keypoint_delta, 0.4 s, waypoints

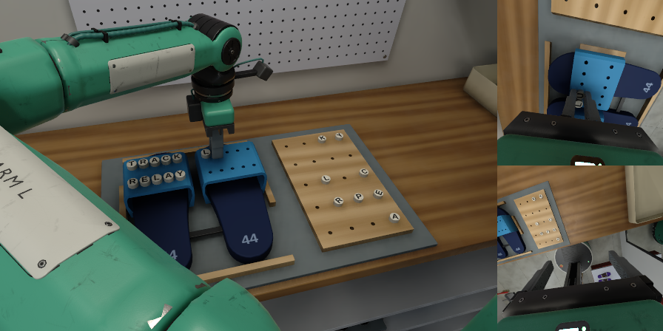R 419 165 484, 0 100 0, 99 0 15, 110. L -49 468 537, 0 100 0, 25 0 -97, 16. Camera 565, 2 69 72, 100 -3 0

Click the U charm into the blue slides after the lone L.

R500500500500500500500500500 L499503499503500488497500511
